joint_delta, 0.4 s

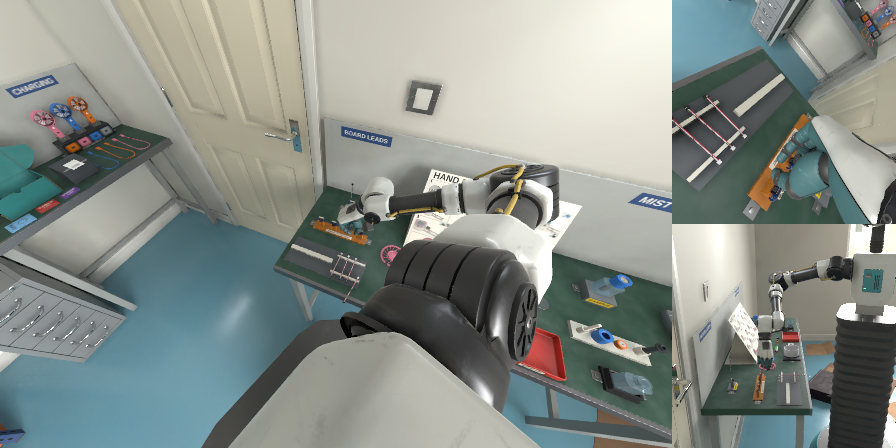R joints -37 75 111 61 -34 -5, 316 -451 880, -12 -14 -98, 87 46 -18, 1, tips 15 34 124, 16 57 125, 7 43 73, -10 40 65, -21 39 58. Torso joints 444. Base. Head -48 52. Camera 41 -62 1540, 41 -45 -79, -74 -67 0

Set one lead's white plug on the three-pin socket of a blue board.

R468344570078454688499t500502500i500501500m500500500r500500500l500500500 B500500500
